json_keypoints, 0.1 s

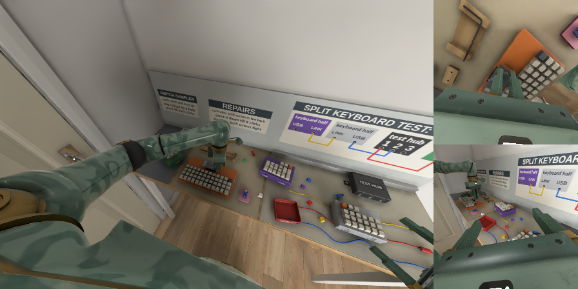R 351 -366 165, 65 76 -9, 75 -61 24, 110. L 475 155 50, 0 0 -100, -92 -39 0, 13. Base. Head 21 47. Camera 117 28 598, 64 24 -73, 36 -93 0
{"right": {"points": [273.0, -456.9, 176.6, 301.8, -326.2, 149.7, 399.6, -406.0, 180.8]}, "left": {"points": [475.1, 154.9, 170.5, 459.8, 149.0, 50.4, 490.5, 161.8, 50.5]}, "base": [0.0, 0.0, 0.000], "head": [0.363, 0.821]}

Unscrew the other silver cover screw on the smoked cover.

{"right": {"points": [273.0, -456.9, 176.6, 301.8, -326.3, 149.6, 399.5, -406.1, 180.8]}, "left": {"points": [475.2, 155.3, 170.3, 460.5, 147.9, 50.3, 489.8, 163.7, 50.4]}, "head": [0.362, 0.821]}
